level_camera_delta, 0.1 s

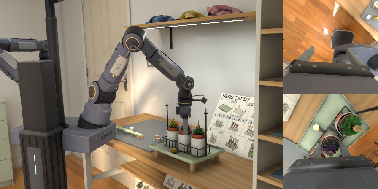R 191 418 1413, -1 100 0, -14 0 -99, 55. L -573 226 1834, 0 100 0, 92 0 -39, 110. Base. Camera 564, -1 17 99, 100 4 0

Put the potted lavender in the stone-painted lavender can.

R499501500500500500513 L500500500
